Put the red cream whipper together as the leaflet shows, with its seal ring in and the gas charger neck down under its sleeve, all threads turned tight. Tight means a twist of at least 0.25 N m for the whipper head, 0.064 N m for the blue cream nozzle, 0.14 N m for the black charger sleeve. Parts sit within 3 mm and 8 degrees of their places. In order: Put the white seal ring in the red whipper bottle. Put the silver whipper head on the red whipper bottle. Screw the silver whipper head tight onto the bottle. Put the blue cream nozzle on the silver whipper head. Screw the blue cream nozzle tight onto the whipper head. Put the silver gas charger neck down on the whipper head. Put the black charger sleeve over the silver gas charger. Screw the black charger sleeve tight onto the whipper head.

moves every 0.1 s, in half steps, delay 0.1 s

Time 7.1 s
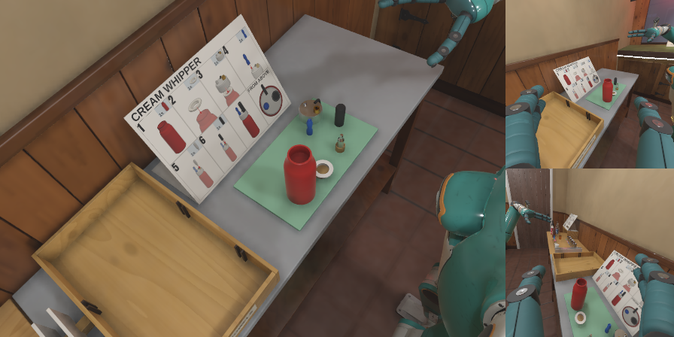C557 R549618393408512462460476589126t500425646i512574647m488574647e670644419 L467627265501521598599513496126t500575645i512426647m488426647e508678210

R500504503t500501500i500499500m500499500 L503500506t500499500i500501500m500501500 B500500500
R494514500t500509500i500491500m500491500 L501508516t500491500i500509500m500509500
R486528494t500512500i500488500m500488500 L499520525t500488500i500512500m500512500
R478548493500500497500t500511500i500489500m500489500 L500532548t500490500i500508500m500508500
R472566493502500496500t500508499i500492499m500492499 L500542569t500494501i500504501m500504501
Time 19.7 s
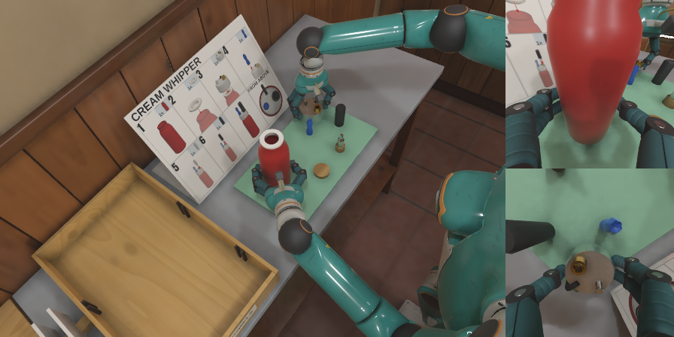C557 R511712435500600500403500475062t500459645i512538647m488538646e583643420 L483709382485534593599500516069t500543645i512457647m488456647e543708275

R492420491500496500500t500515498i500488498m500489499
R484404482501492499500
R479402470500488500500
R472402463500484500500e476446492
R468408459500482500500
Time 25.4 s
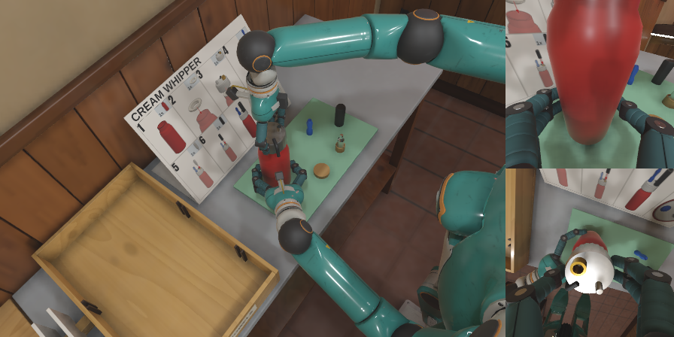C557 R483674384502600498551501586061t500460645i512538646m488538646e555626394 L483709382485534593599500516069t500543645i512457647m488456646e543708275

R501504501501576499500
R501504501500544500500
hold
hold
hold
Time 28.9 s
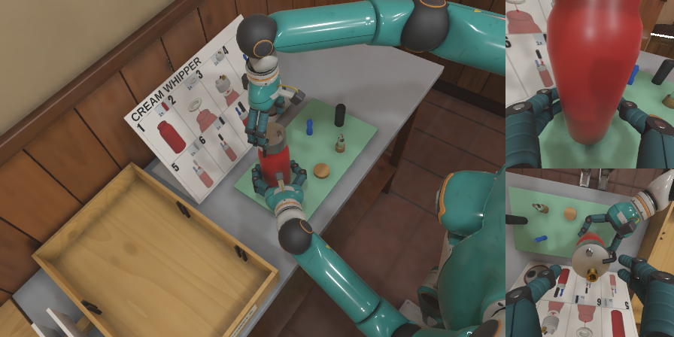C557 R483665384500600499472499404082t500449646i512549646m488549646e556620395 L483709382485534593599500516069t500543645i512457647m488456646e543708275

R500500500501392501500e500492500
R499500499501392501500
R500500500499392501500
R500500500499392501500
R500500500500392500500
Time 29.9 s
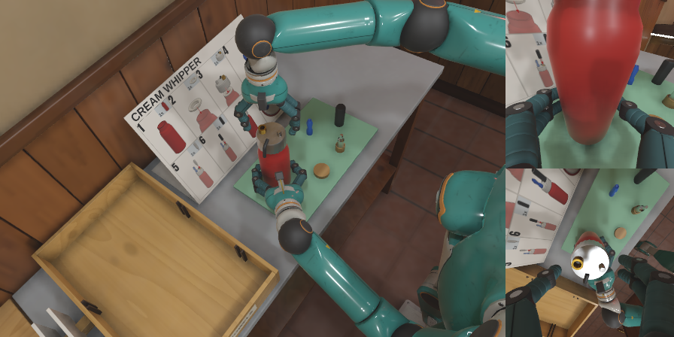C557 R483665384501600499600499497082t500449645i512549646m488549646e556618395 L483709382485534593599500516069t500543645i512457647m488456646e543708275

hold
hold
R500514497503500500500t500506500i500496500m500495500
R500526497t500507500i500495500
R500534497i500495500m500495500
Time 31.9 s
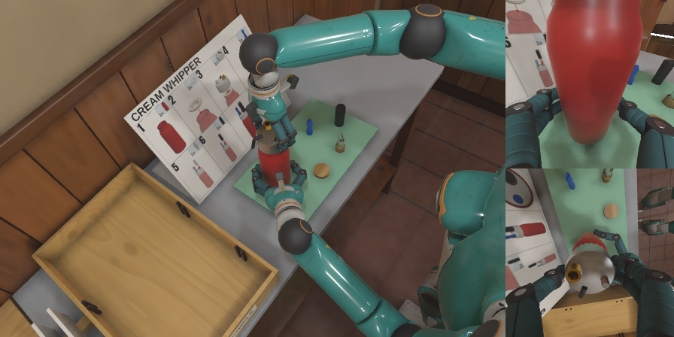C557 R483674384500600500549500413060t500460645i512538646m488538646e556624396 L483709382485534593599500516069t500543645i512457647m488456646e543708275

R500500500500608500500
R500500500500608500500
R500500500499608499500e499498501
R500500500499610499500
R501500501501610499500
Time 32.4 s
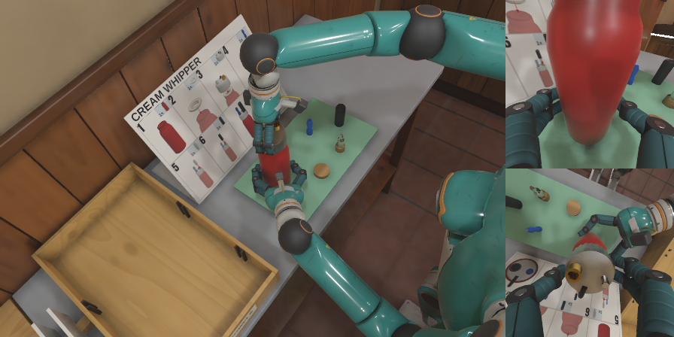C557 R483674384500600500453500412060t500460645i512538646m488538646e556624396 L483709382485534593599500516069t500543645i512457647m488456646e543708275

R500500500501608499500
R500500500500608500500
R501500499500610500500
R501500499500610500500e501498501
R500500500500608500500
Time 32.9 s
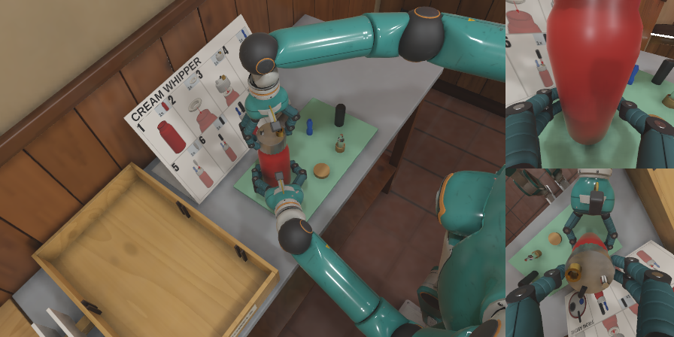C557 R483674383500600500400500494060t500460645i512538646m488538646e556625396 L483709382485534593599500516069t500543645i512457647m488456646e543708275

R500500500500608500500
R501500499500610500500
R501500499501608499500
R499500499500608500500
R499500499500608500500e499500499
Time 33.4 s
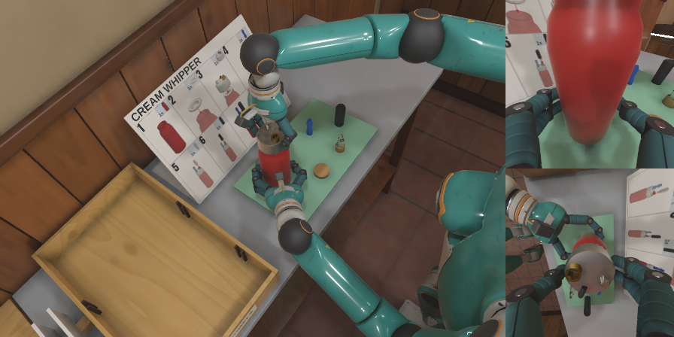C557 R483674383500600500441500581060t500460645i512538646m488538646e556627395 L483709382485534593599500516069t500543645i512457647m488456646e543708275

R500500500500610500500
R500500500500610500500
R499500499500608500500
R499500499500608500500
R500500500500606500500e499498499
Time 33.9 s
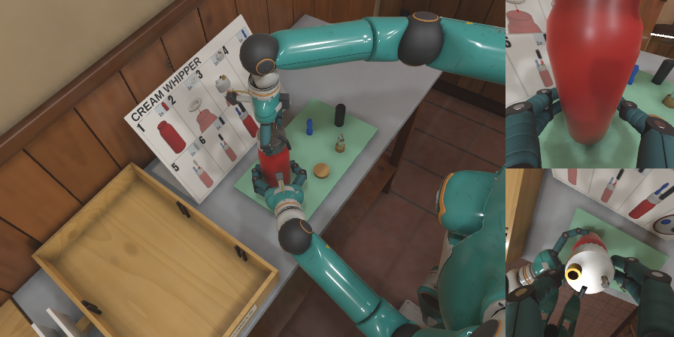C557 R483674383500600500537500593060t500460645i512538646m488538646e556628395 L483709382485534593599500516069t500543645i512457647m488456646e543708275

R499500501500594500500
R499500501500574500500
R500500500500542500500
hold
R500498500500502500500
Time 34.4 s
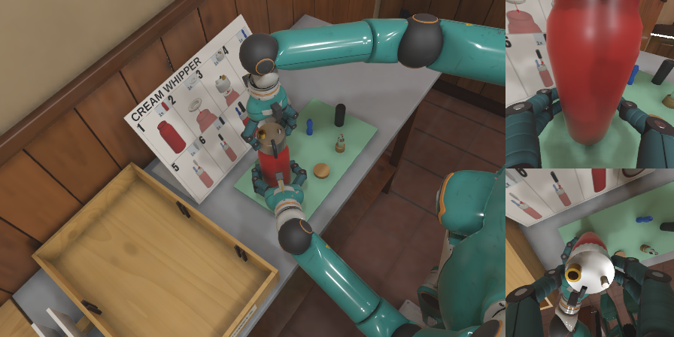C557 R483674383500600500586500552060t500460645i512538646m488538646e556628395 L483709382485534593599500516069t500543645i512457647m488456646e543708275

hold
Rt500512498i500491499m500491499
R500500500500504500500t500504500i500497500m500497500
R500500500500510500500t500499500i500501500m500501500
Rt500498500i500502500m500502500
R499498499500500500500t500497500i500503500m500503500
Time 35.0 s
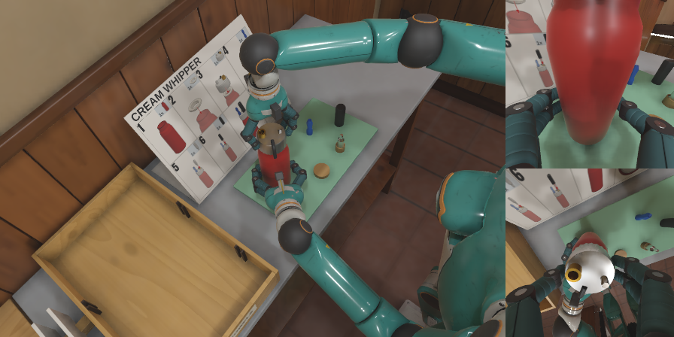C557 R483674383500600500588500548063t500459645i512539647m488539646e556629395 L483709382485534593599500516069t500543645i512457647m488456646e543708275

R499488499500480500500t500496500i500504500m500504500
R500476500500456500500t500491500i500510500m500510500
R501468501500430500500t500493500i500508500m500508500
R501468501500412500500
R500472500500408500500
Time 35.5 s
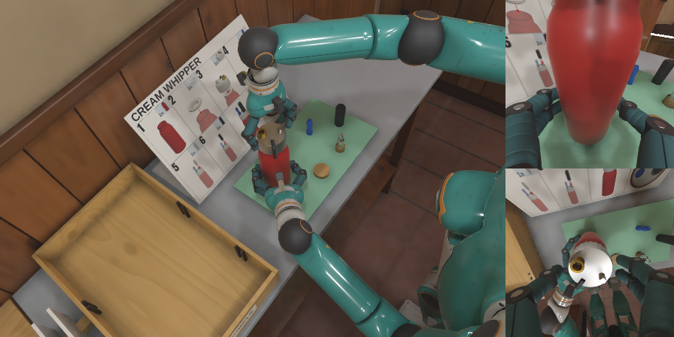C557 R483669383500600500563500578080t500450645i512548647m488548647e555625394 L483709382485534593599500516069t500543645i512457647m488456646e543708275

R500482500500412500500
R501492499500404500500e500486503
R501498499500392500500
R500500500500386500500
R501500501500386500500
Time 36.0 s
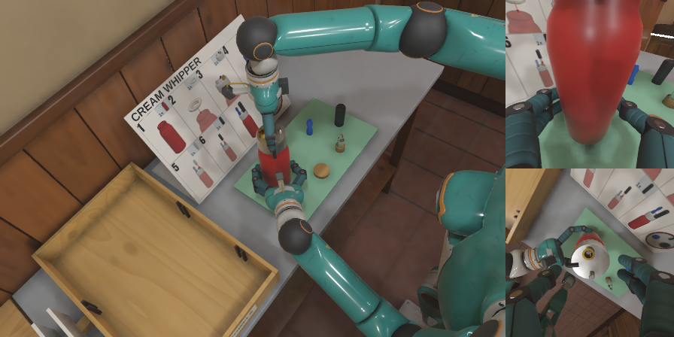C557 R483666383500600500476500597082t500450645i512549647m488549647e555622394 L483709382485534593599500516069t500543645i512457647m488456646e543708275

R501500501500388500500
R501500501500386500500
R500500500499386499500e501492501
R500500500499386499500
R499500501500386500500
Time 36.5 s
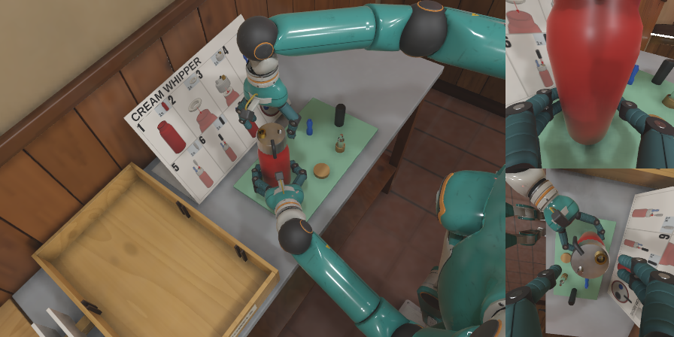C557 R483666383501600500404501527082t500450645i512549647m488549647e555621395 L483709382485534593599500516069t500543645i512457647m488456646e543708275

R500500500499386501500
R500500500499386501500
R500500500500386500500
R500500500500386500500e500490497
R500500500500386500500
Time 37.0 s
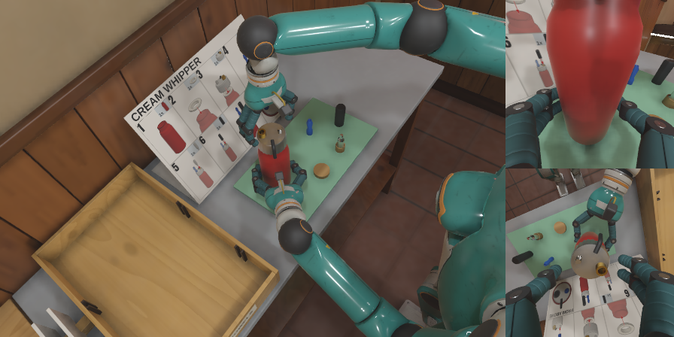C557 R483666383500600500429500429082t500450645i512549647m488549647e555621395 L483709382485534593599500516069t500543645i512457647m488456646e543708275

R499498501500386500500
R500502500500386500500
R500500500500386500500
R499500501500386500500
R499500499500386500500
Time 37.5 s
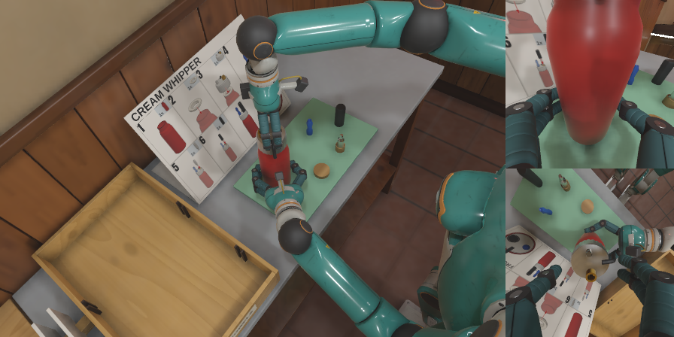C557 R483666384500600500527500404082t500450645i512549647m488549647e555620394 L483709382485534593599500516069t500543645i512457647m488456646e543708275

R499500499500386500500e501492501
R500500500500386500500
R500500500497390500500
R500500500499404501500
R500500500500424500500
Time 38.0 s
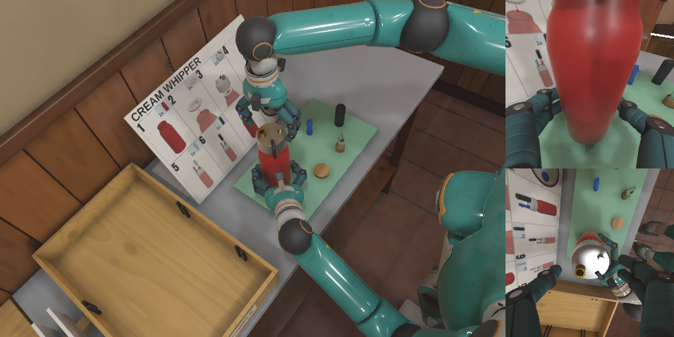C557 R483666383500600499597499474082t500450645i512549647m488549647e555619395 L483709382485534593599500516069t500543645i512457647m488456646e543708275

R500500500500458500500
R499500499500486500500
R500500500
R500500500500500500500
hold
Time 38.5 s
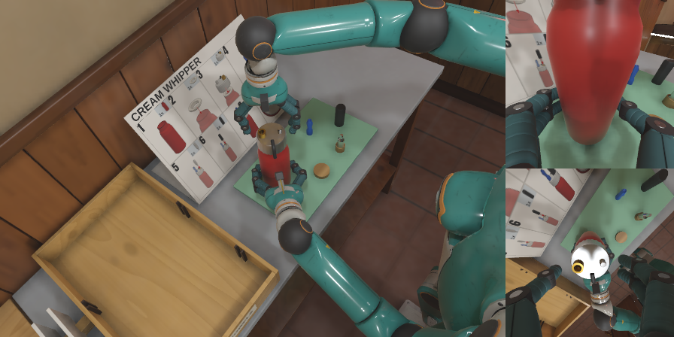C557 R483666383500600500600500501082t500450645i512549647m488549647e555619394 L483709382485534593599500516069t500543645i512457647m488456646e543708275

R500502500t500506500i500496500m500496500
R500514500t500507500i500495500m500495500
R500526500i500495500m500495500
R500534500t500502500i500495500m500495500
R500532500i500495500m500495500
R501524499t500502500i500495500m500495500
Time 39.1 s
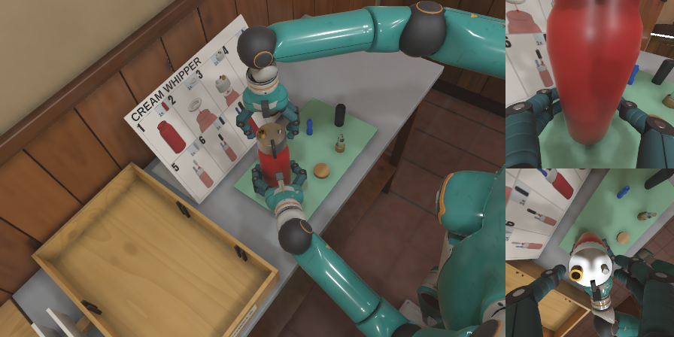C557 R483672384500600500600500501069t500456645i512542647m488542646e556623395 L483709382485534593599500516069t500543645i512457647m488456646e543708275

R500516500t500504500i500495500m500495500
Rt500505500i500495500m500495500
R500502500t500505500i500499500m500499500
Rt500502500i500498500m500498500
R500500500500504500500t500507499i500494499m500494499
R500500500500524500500t500513498i500489499m500489499
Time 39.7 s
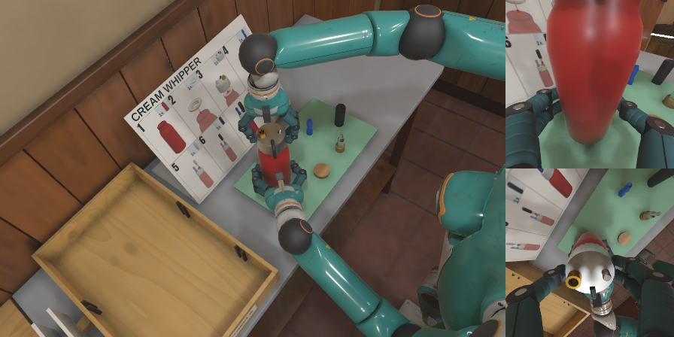C557 R483674383501600500600499500063t500459646i512539647m488539647e556624395 L483709382485534593599500516069t500543645i512457647m488456646e543708275

R500500500500552500500t500515498i500488499m500488499e500494500
R500500500500580500500t500516498i500488499m500487499
R499500501500598500500
R500500500500606500500i500487498
R500500500501608499500m500487498
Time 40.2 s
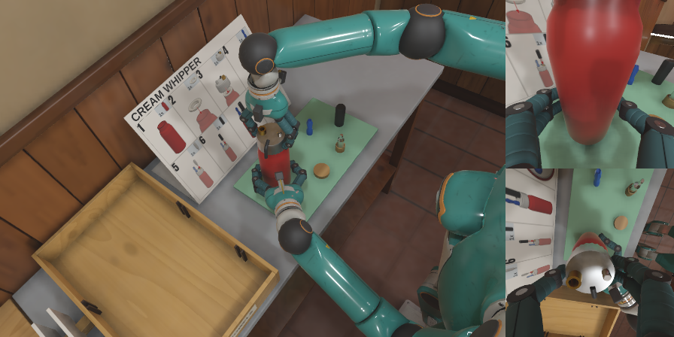C557 R483674384501600499580499440060t500461645i512538647m488538647e556625395 L483709382485534593599500516069t500543645i512457647m488456646e543708275

R500500500501610499500e500500500
R500500500500608500500
R501500501500608500500
R501500501500608500500
R500500500501608499500e500500500
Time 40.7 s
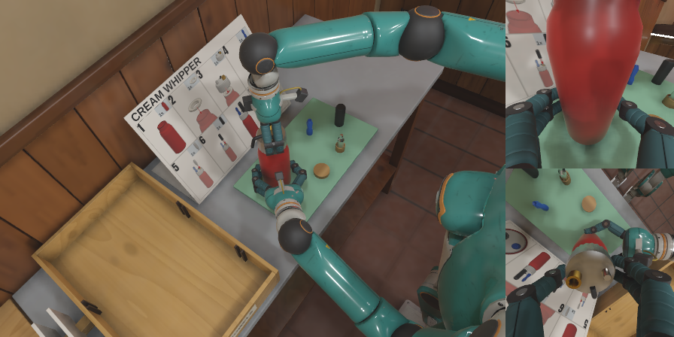C557 R483674384500600499492499400060t500461646i512538647m488538646e556626396 L483709382485534593599500516069t500543645i512457647m488456646e543708275

R500500500501610499500
R500500500501610499500
R501500499500608500500
R501500499500608500500e501500499
R500500500500608500500
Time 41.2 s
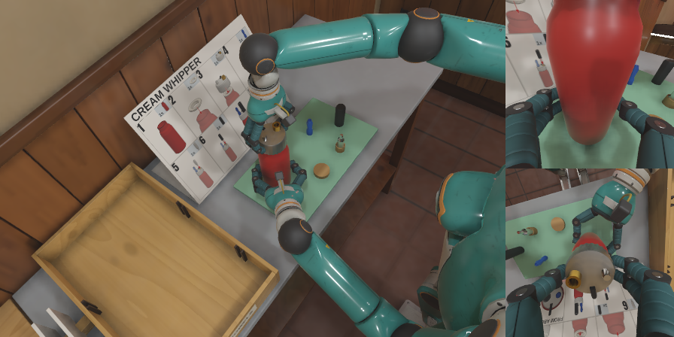C557 R483674383500600500411500454060t500460646i512538647m488538646e556626396 L483709382485534593599500516069t500543645i512457647m488456646e543708275

R500500500500610497500
R501502499499608499500
R500500500500608500500
R500500500501610499500e499500499
R500500500500610497500
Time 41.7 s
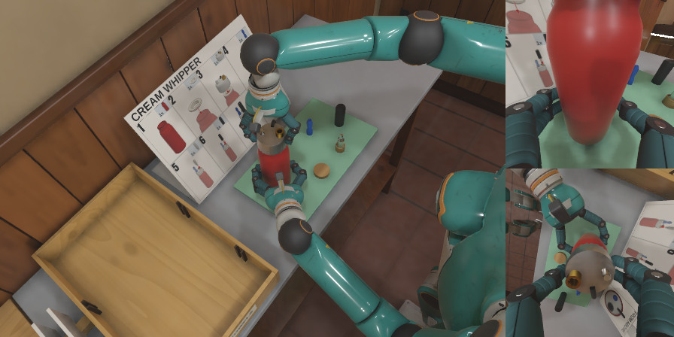C557 R483674384500600500414500550060t500460646i512538647m488538646e556627395 L483709382485534593599500516069t500543645i512457647m488456646e543708275

R499500499499608499500
R499500499500608500500
R500500500500608500500
R500500500500610500500e499502499
R499500499499610499500
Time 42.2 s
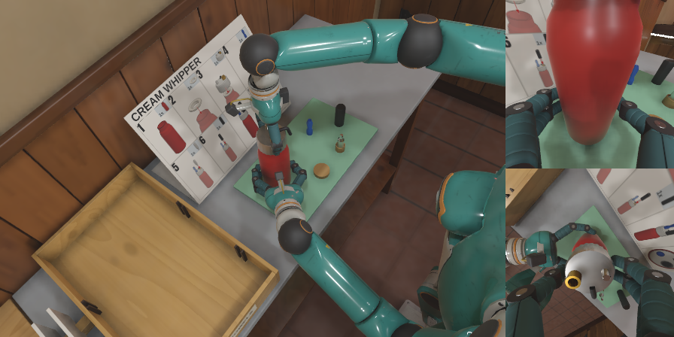C557 R483675383500600500497500600060t500460646i512538646m488538646e556629395 L483709382485534593599500516069t500543645i512457647m488456646e543708275

R499500499499608499500
R500500500500606500500
R500500500500592500500
R499500501500574500500e500500500
R499500501500544500500
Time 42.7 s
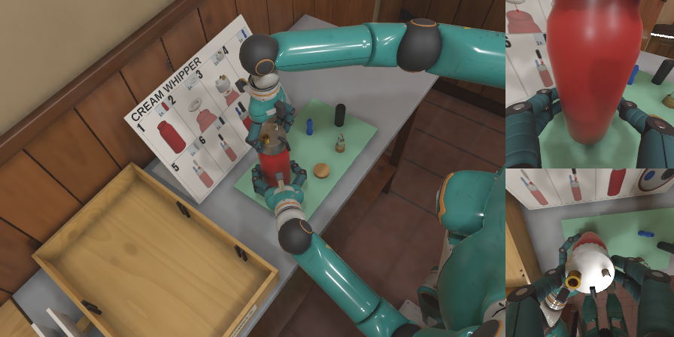C557 R483675383501600500578500563060t500460646i512538646m488538646e555630394 L483709382485534593599500516069t500543645i512457647m488456646e543708275

hold
R500500500
hold
Rt500512498i500491499m500491499
R500500500500504500500t500504500i500497500m500497500
R500500500500510500500t500499500i500501500m500501500
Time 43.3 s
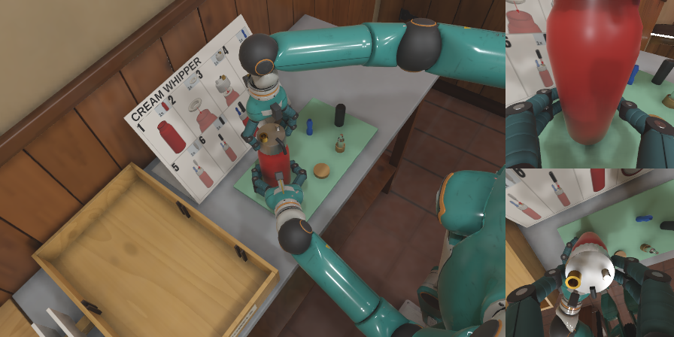C557 R483675383501600500585500552060t500460646i512538647m488538646e555630394 L483709382485534593599500516069t500543645i512457647m488456646e543708275

Rt500498500i500502500m500502500
R500498500500498500500t500497500i500503500m500503500
R500488500500480500500t500496500i500504500m500504500
R500478500500458500500t500491500i500510500m500510500
R500468500499430501500m500508500
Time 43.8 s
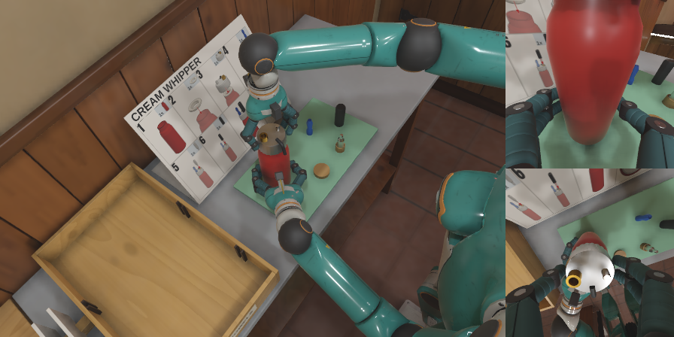C557 R483673383501600500582500558069t500456646i512542647m488542647e555629394 L483709382485534593599500516069t500543645i512457647m488456646e543708275

R500466500499408501500t500495500i500506500
R500472500500396500500
R500484500500390500500e501480501
R501492499500386500500e501484504
R501498501500386500500e503492503
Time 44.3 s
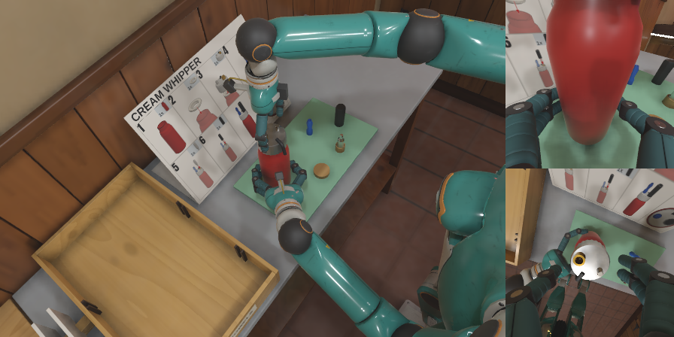C557 R483666383501600500505500600082t500449646i512549647m488549647e555624394 L483709382485534593599500516069t500543645i512457647m488456646e543708275

R500498500499388501500
R500500500499392501500
R500500500499392501500
R501500501500394500500
R501500501500394500500
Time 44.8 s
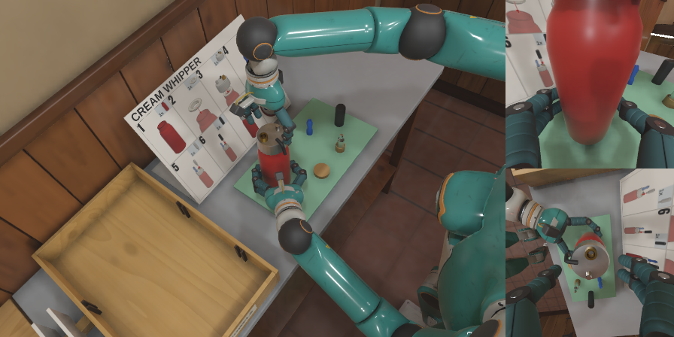C557 R483666383500600499418501557082t500449646i512549647m488549647e555623394 L483709382485534593599500516069t500543645i512457647m488456646e543708275

R500500500500394500500
R500500500499394501500e503490503
R500500500499394501500
R501500501500394500500
R500502500500394500500
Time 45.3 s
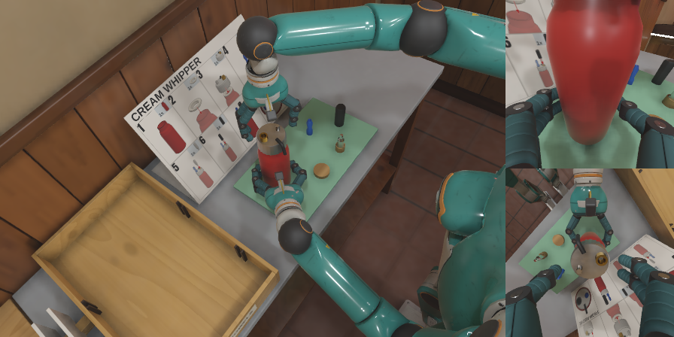C557 R483666384500600499407500463082t500449646i512549647m488549647e555622395 L483709382485534593599500516069t500543645i512457647m488456646e543708275

R500500500500394500500
R500500500499394501500
R500500500499394501500
R499500501500394500500
R497500500500394500500e499490499
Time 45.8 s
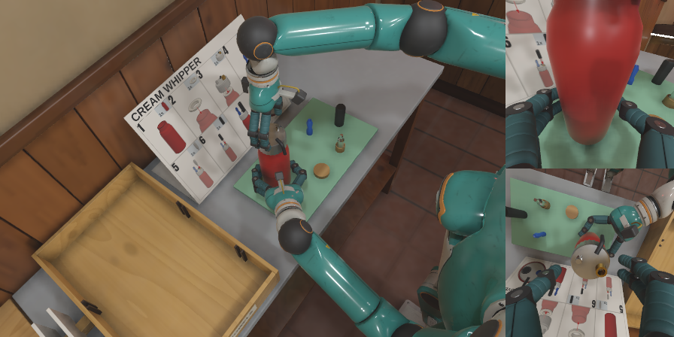C557 R483666384500600499480499402082t500449646i512549647m488549647e555622394 L483709382485534593599500516069t500543645i512457647m488456646e543708275

R499500499500394500500
R500498500499394501500
R500498500499394501500
R500500500500394500500
R500502500501398501500
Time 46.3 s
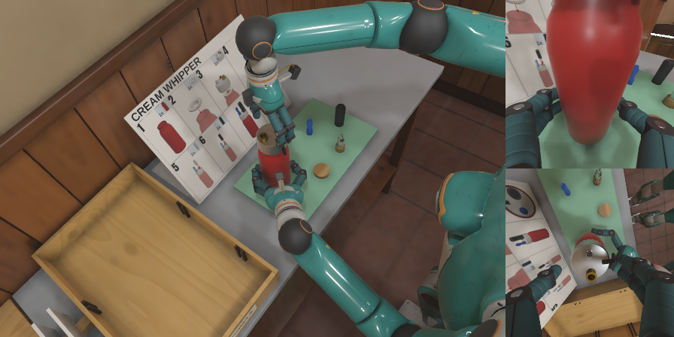C557 R483666384501600499571499430082t500449646i512549647m488549647e555621394 L483709382485534593599500516069t500543645i512457647m488456646e543708275

R499500499500408503500
R500500500499426501500e501492499
R500500500500458500500
R500498500500486500500
hold
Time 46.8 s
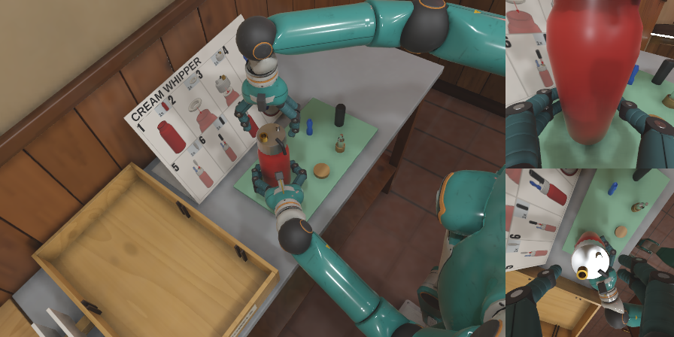C557 R483666384500600500599500486082t500449646i512549647m488549647e556620394 L483709382485534593599500516069t500543645i512457647m488456646e543707275

hold
R500514500t500505500i500496500m500496500
R501528499t500506500i500495500m500495500
R501534499m500495500
R499530499i500495500m500495500
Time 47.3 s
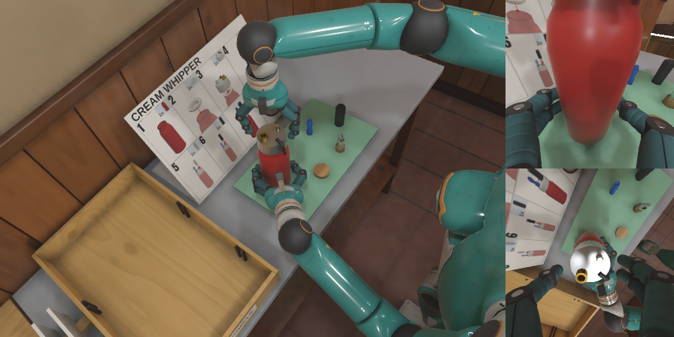C557 R483670383500600499599500486074t500454646i512546647m488546647e556622395 L483709382485534593599500516069t500543645i512457647m488456646e543707275

R499526499i500495500m500495500
R500516500t500501500i500495500m500495500
Rt500502500i500495500m500495500
R501502501t500504500i500495500m500495500
Rt500504500i500495500m500495500
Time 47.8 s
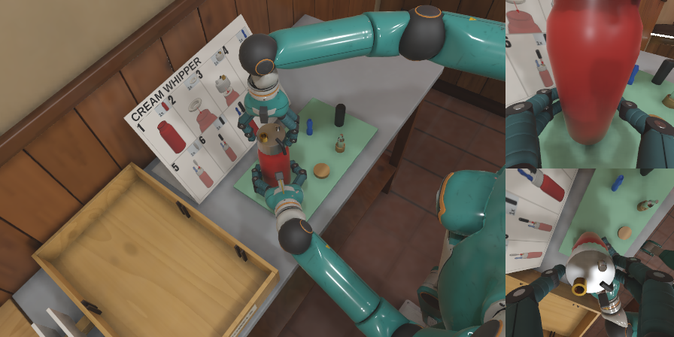C557 R483675383500600499599500486066t500456646i512540647m488539647e556625395 L483709382485534593599500516069t500543645i512457647m488456646e543707275

Rt500504500i500501500m500501500
Rt500502500i500498500m500498500
R499500501500504500500t500508499i500493499m500494499
R500500500501524499500t500513498i500488499m500488499
R500500500501550499500t500514497i500487498m500487498
R500500500500576500500t500515497i500487498m500486498
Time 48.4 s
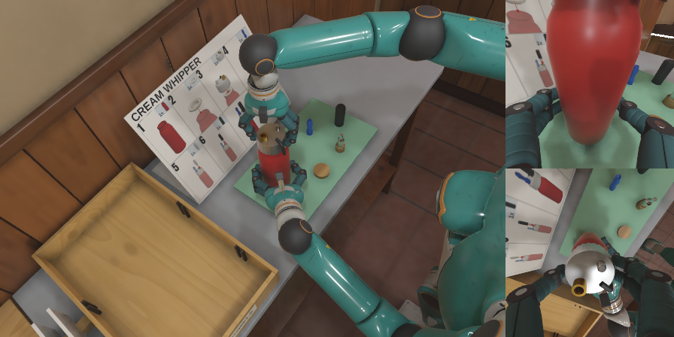C557 R483675383501600500596499474061t500460646i512538647m488537646e556625395 L483709382485534593599500516069t500543645i512457647m488456646e543707275

R500500500500592500500m500487498
R500500500500598500500t500515498e500498503
R500500500500600500500
R500500500500602500500
R501500501501600499500
